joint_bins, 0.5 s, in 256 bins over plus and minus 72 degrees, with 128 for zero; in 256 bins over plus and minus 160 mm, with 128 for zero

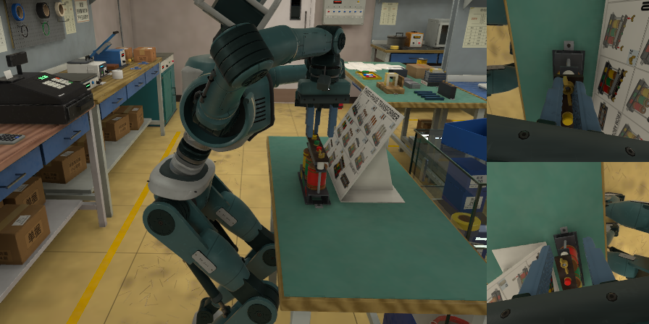R joints 150 54 -119 129 -51 88 143, 297 -204 230, 0 0 -100, -98 -21 0, 38. L joints 91 28 -71 130 104 -104 -169, 277 70 150, -1 0 -100, 100 -6 -1, 13. Torso joints 250. Base. Camera 279 -1149 525, -16 91 -37, 98 17 0

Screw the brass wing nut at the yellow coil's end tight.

122 141 133 131 121 137 115 88 128 128 128 128 128 128 128 19 128 128 128 128
